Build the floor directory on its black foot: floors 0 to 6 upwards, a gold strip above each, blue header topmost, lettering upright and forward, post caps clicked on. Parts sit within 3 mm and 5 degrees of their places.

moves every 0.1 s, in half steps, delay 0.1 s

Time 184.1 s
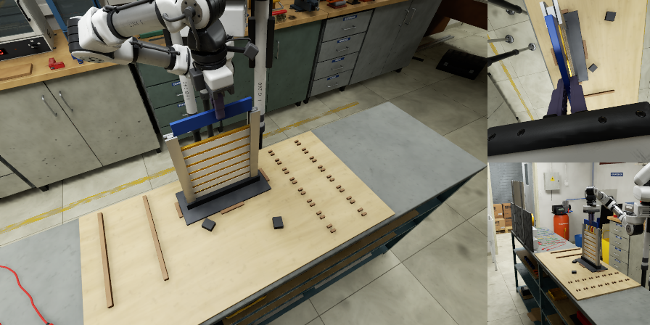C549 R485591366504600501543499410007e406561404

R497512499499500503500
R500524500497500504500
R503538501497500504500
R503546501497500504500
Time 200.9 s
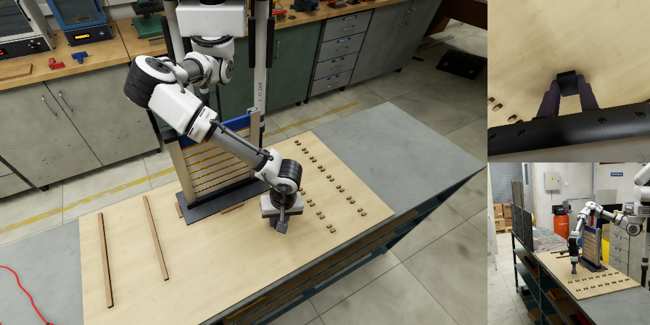C549 R525670335501600500400501491027e450568365

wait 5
R500482500500502500500
R502450499500504500500
R502418499500514500500
R501398502500526500500
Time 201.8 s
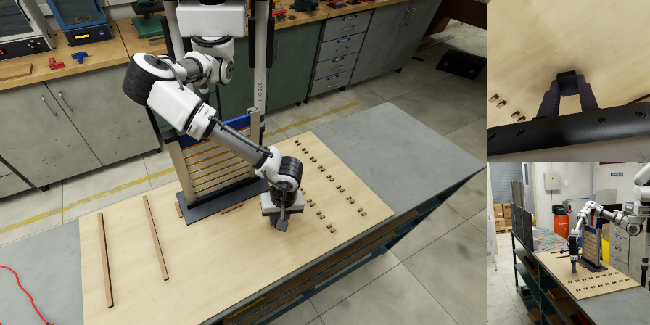C549 R525665334501600500400501492027e450566366

R500388504500534500500
R499386507501538502500
R498388513501540502500
R494390519500540500500
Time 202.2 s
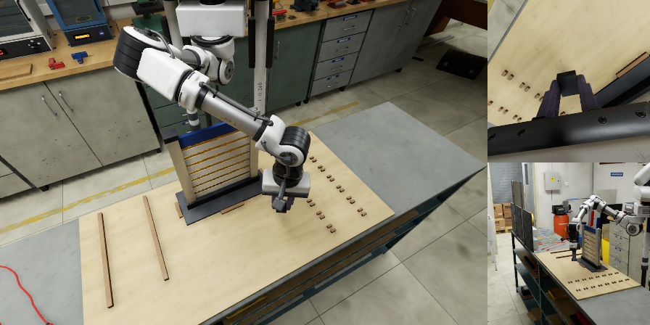C549 R525643335501600500401501515027e447555373

R489392526500540500500
R486396533500540500500
R483402541500538500500
R481406549500538500500
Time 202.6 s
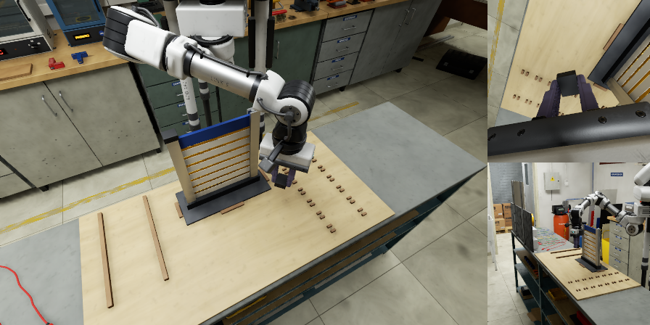C549 R523620340501600499409501542027e441549379

R475412559503540501500
R471418568503540501500
R466426575503540501500
R462430582500538500500
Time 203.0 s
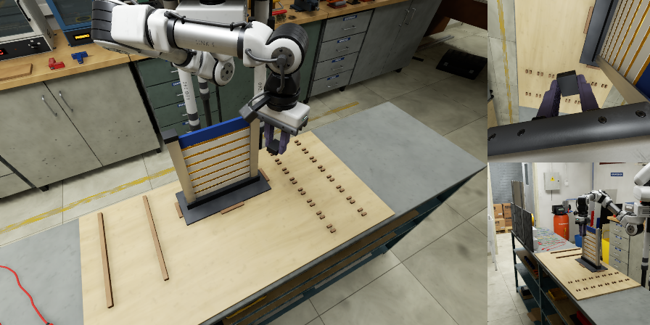C549 R518601352501600500425501566027e433547386

R461436584500538500500
R462444586501540502500
R467470574503534501500
R478510553502524499500
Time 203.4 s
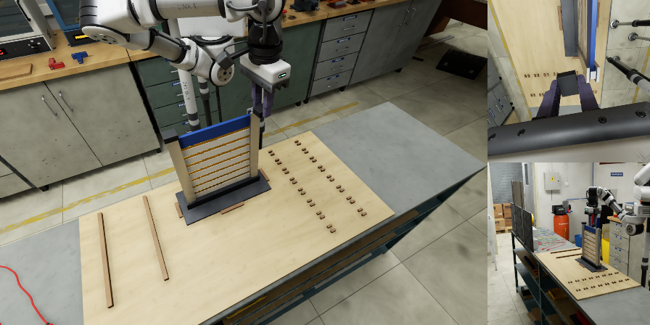C549 R510588369501600499446501584027e424545396

R488530529502514499500
R495522512
hold
hold
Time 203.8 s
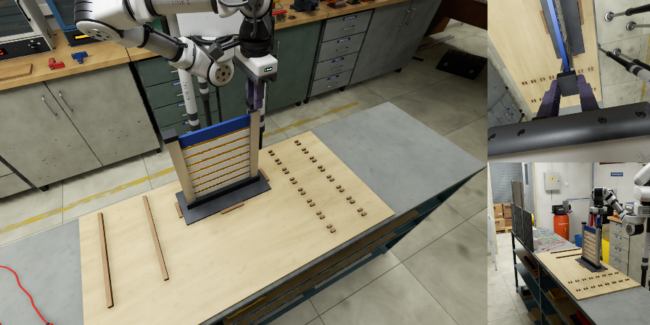C549 R507590377501600500457501590027e420545400

hold
R499504498
R499508498
R499512498500498500500
R499510498
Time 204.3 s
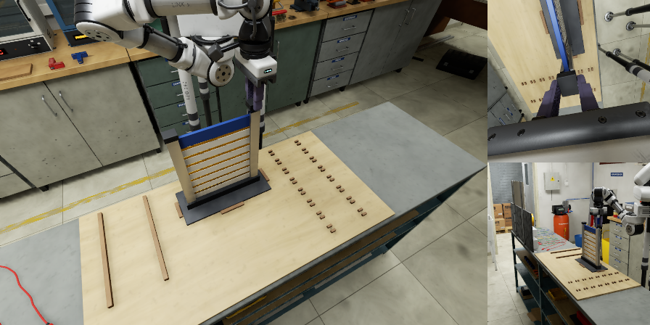C549 R507591377501600500456500590027e420546400

R500510500
R500512500
R500514500
R500514500
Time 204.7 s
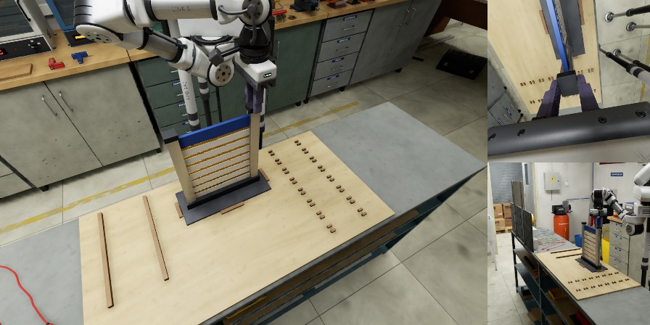C549 R507594377501600500456500590027e419547400

R500514500
R500512500
R500514500
hold
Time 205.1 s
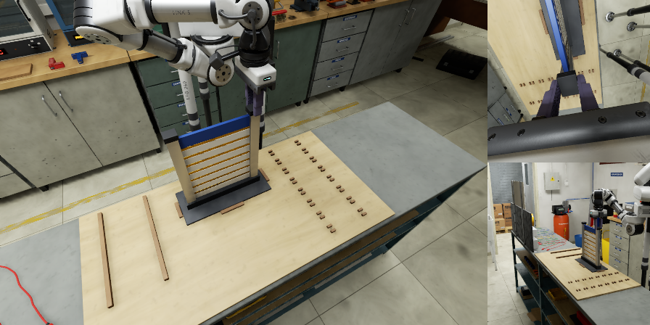C549 R507595377501600500456501590027e419547399

R500510500
R500504500
R500500500
hold
R500500500
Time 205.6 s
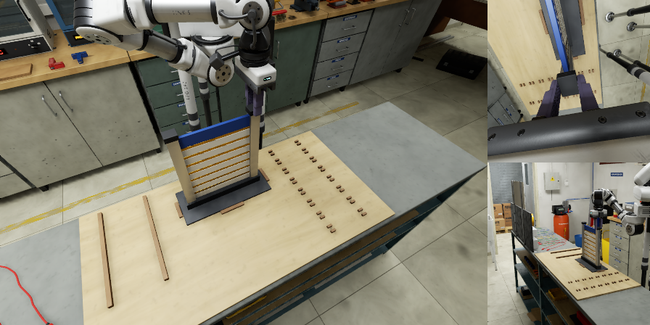C549 R507595377501600500456501590027e419547399

hold
hold
R500500500500500500514
hold
R500498500
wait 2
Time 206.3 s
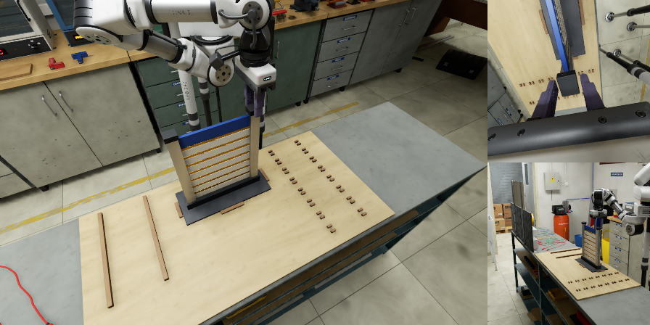C549 R507595377501600500456501590041e419547399

hold
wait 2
R500484500
R499456503
R494428514500500500539
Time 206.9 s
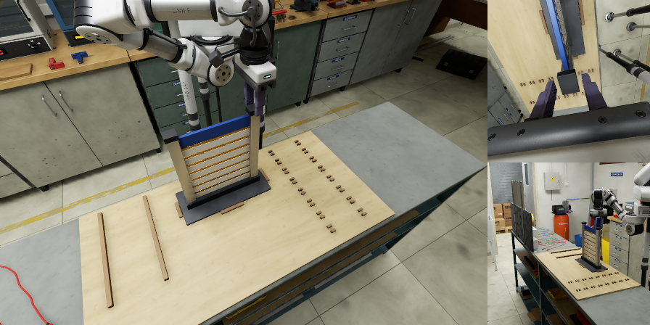C549 R507593377501600500456500590041e419547399

R484414534
R479416545
R479428545
R483450532
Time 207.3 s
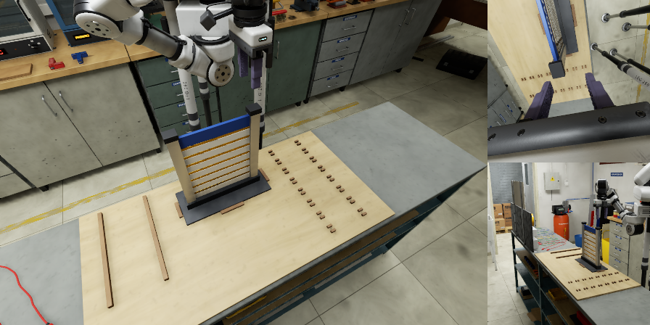C549 R504578382501600500456501590052e419544404

R492478515
hold
hold
R500500500
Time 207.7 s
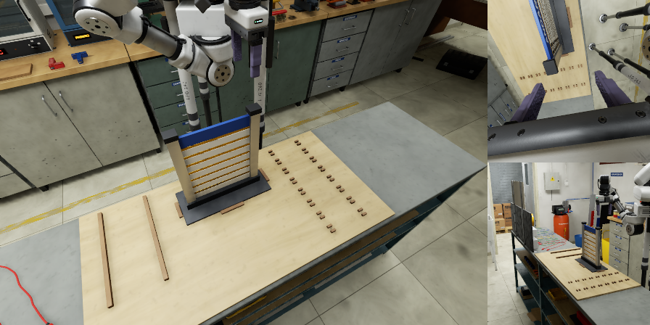C549 R502571387501600500456501590080e418544405

hold
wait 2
Re502512483
hold
hold
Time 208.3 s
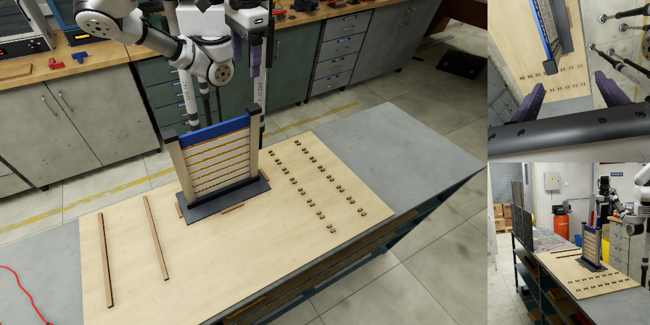C549 R502571387501600500456501590080e418544404

hold
hold
hold
hold
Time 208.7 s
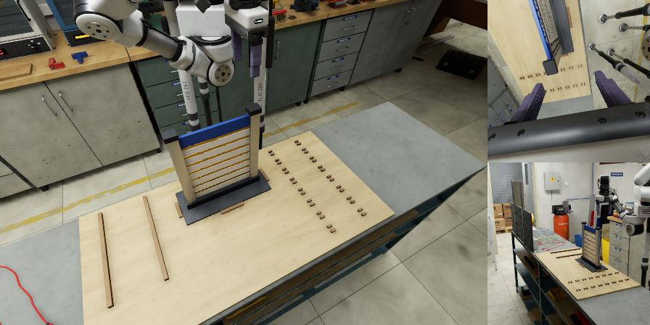C549 R502571387501600500456501590080e418545403

hold
hold
hold
hold
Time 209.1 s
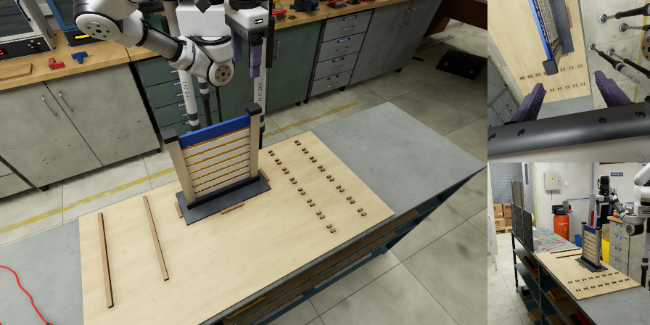C549 R502571387501600500456500590080e418545403

hold
hold
hold
hold
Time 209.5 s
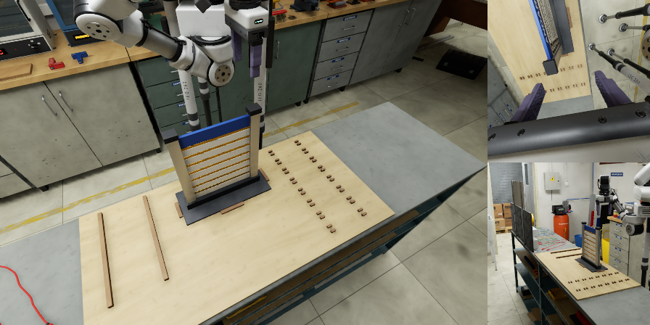C549 R502571387501600500456500590080e418545403

done
